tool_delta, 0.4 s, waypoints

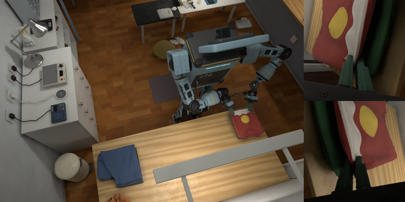R 659 1570 648, 48 59 -65, 14 -79 -60, 7. L 803 1574 682, -12 58 -80, -14 79 60, 7. Base. Camera 2414, 0 90 44, 100 1 0

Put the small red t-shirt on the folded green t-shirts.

R502495491499499500498 L505505491499500500499 B500500500
